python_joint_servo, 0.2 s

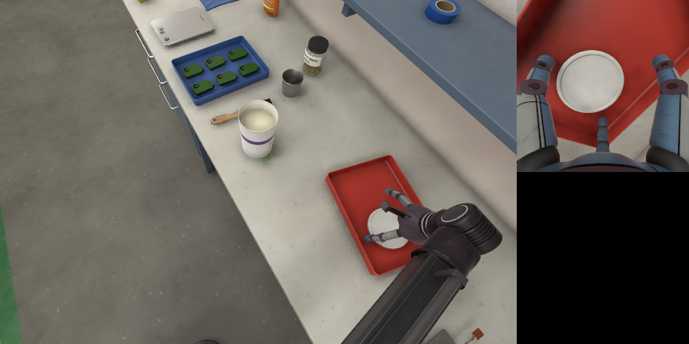R joints 78 203 234 14 -79 7, 296 -895 915, 27 -14 -95, 4 -99 16, 142, tips 0 -82 147, 72 41 147, -71 41 146. Torso joints 669. Camera 321 -469 1607, 37 -23 -90, -49 -87 2
arm.servo_j([1.365, 0.203, 0.234, 0.245, -1.375, 0.122])
arm.gripper.move(0.142)
arm.move_thumb(0.000, -0.082, 0.147)
arm.move_index(0.072, 0.041, 0.147)
arm.move_middle(-0.071, 0.041, 0.146)
torso.move(0.669)

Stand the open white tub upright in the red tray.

arm.servo_j([1.387, 0.192, 0.223, 0.427, -1.246, 0.105])
arm.move_index(0.071, 0.041, 0.147)
arm.move_middle(-0.071, 0.041, 0.147)
